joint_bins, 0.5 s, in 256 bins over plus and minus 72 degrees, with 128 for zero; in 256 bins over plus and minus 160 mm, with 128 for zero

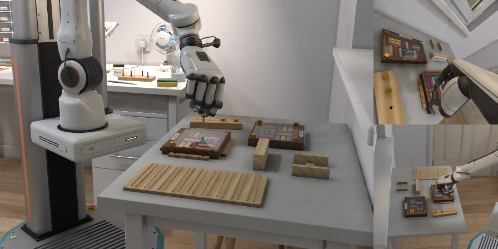R joints -25 -7 128 -56 50 52, 515 107 63, -5 -13 -99, 96 -27 -2, 0, tips 24 51 155, 26 78 156, 9 62 94, -14 59 83, -31 58 76. Torso joints 313. Base. Camera 1339 -788 377, -68 68 -27, 71 71 1

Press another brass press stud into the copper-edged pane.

153 147 108 141 112 106 0 128 128 128 128 128 128 128 128 128 128 128 128 128 128 128 128 128 128 128
